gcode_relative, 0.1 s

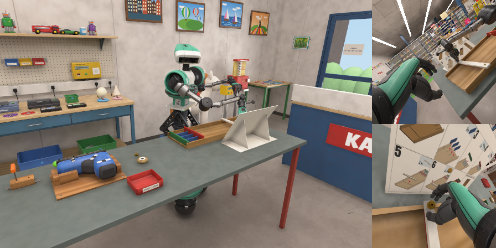R 557 -36 75, -2 -1 -100, 43 -90 0, 40, tips 15 19 124, 24 75 125, 7 74 126, -10 40 66, -21 39 59. L 399 363 244, 32 -47 -82, -47 68 -57, 50, tips 15 -14 124, 24 -79 125, 6 -79 125, -10 -40 66, -21 -39 59. Base. Camera 821 -1883 697, -37 87 -33, 92 39 2

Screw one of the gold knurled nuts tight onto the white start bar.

T1 G91 G1 X1.3 Y-0.4 Z-0.3 A0.6 B-0.5 C1.5 S32.9
T1 M100 (thumb) 1.5 6.8 0.1
T1 M100 (index) -1.0 -3.8 0.0
T1 M100 (middle) 0.0 -2.0 0.0
